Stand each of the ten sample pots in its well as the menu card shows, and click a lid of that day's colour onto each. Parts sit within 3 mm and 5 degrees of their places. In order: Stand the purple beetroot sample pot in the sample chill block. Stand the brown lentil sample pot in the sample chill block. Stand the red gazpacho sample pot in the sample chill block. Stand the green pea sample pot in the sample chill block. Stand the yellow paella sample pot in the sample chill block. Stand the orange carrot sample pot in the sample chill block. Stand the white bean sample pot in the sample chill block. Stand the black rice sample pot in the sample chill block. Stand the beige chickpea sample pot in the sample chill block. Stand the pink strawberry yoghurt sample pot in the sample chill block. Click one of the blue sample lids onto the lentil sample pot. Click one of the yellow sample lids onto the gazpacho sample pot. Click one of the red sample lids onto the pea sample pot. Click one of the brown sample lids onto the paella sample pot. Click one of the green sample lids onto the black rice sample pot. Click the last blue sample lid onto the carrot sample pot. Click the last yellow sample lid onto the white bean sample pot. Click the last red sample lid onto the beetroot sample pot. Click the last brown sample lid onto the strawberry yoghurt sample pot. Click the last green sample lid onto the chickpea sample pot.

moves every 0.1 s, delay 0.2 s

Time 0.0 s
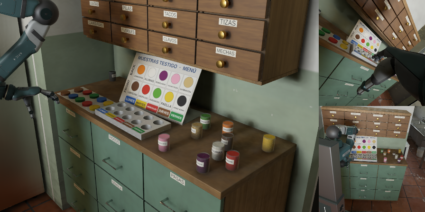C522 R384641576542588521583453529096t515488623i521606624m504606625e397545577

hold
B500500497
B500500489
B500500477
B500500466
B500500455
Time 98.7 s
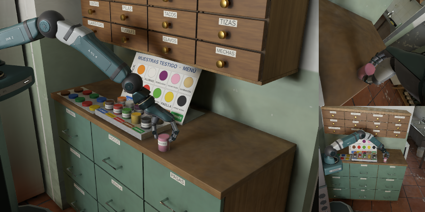C522 R508654537500600500597500475040t515520624i521575625m504576625e407553559

R500498500t504535487i499473492m501487496
R500490501m500487497
R499479504t503533488i499474493
R495469516500498500500t503531489i499476493m500489497
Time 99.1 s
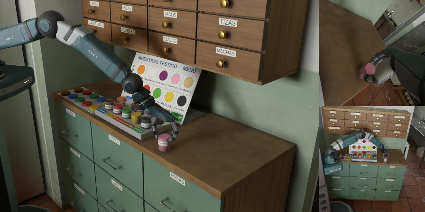C522 R508654537500600500597500475037t515523624i521574625m504574625e407553559

R490465529500496500500t503529491i500479495m501490498
R487467540500494500500t502526492i500481495m501491497
R485472547500493500500t502524493i499482496m501492498
R484478551500492501500t502522494i499483496
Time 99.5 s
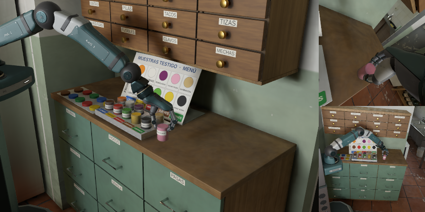C522 R506643543500600500597500477036t515522624i521574625m503574625e404543563

R484482554500491501500t502521494m500493498
R483487556500491501500t502521495i499484496
R483492556500491500500
R484499556501491500500t502523494i499483496
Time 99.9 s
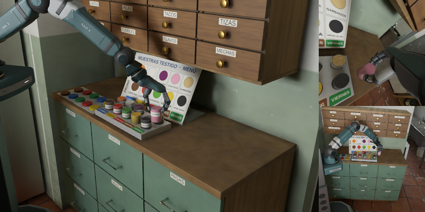C522 R499633563500600500599500488037t515522624i522574625m504574625e398531572

R485506554501491501500t503525493i499483496m501493498
R489517546500492501500t503526493i499482496m501492498
R494525535500494500500t503527492i499481495
R498529522500497500500m500491497
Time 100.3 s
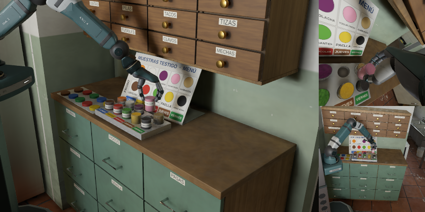C522 R492632585500600500600500501037t515521624i522573625m504574625e394526580

R500527513500498500500
R501517506
R500507503
R500500501
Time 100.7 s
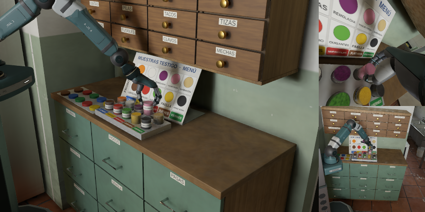C522 R491643595500600500600500507037t515521624i522573625m504573625e398531585

hold
R500500500
R499502500
R498505500501501500500t503526493i498482496m500492498
